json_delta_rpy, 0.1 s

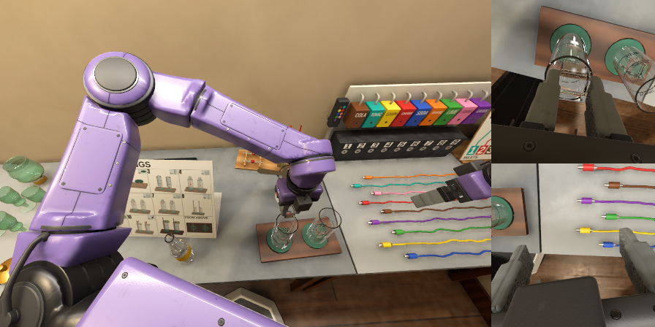R 504 -338 1118, 21 15 -97, 57 -82 0, 94. L 383 -9 1053, 0 1 -100, 48 -88 -1, 29. Base. Head 20 51. Camera 122 24 1537, 59 22 -78, 34 -94 0

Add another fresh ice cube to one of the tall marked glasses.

{"left": {"position": {"x": -2.3, "y": 0.0, "z": -9.6}, "rotation": {"roll": 0.0, "pitch": 0.1, "yaw": -0.2}, "grip": 0.21}}
